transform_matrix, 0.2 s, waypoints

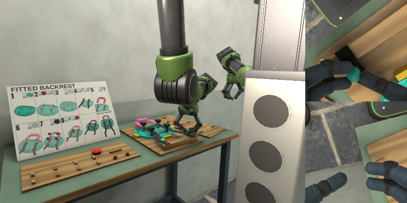R 307 -426 167, 0 0 -100, 15 99 0, 23, tips 0 -20 129, 12 20 131, -12 20 131. L 316 -103 46, 0 0 -100, 66 76 0, 8, tips 0 13 129, 12 -13 130, -12 -13 130. Base. Camera -286 511 355, 81 -56 -19, -57 -82 0
right matrix: -0.989 0.149 0.002 0.307 0.149 0.989 -0.004 -0.426 -0.002 -0.004 -1.000 0.167; gripper: 0.023; thumb: 0.000 -0.020 0.129; index: 0.012 0.020 0.131; middle: -0.012 0.020 0.131
left matrix: -0.755 0.655 0.001 0.316 0.655 0.755 0.004 -0.103 0.002 0.004 -1.000 0.046; gripper: 0.008; thumb: 0.000 0.013 0.129; index: 0.012 -0.013 0.130; middle: -0.012 -0.013 0.130
base: 0.000 0.000 0.000

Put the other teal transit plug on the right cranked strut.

right matrix: -0.989 0.149 0.002 0.307 0.149 0.989 -0.005 -0.426 -0.003 -0.004 -1.000 0.167; index: 0.012 0.019 0.131; middle: -0.012 0.019 0.131
left matrix: -0.756 0.655 0.001 0.317 0.655 0.756 0.004 -0.102 0.002 0.004 -1.000 0.040; gripper: 0.000; thumb: 0.000 0.009 0.127; index: 0.012 -0.010 0.129; middle: -0.012 -0.009 0.129
base: 0.000 0.000 -0.001
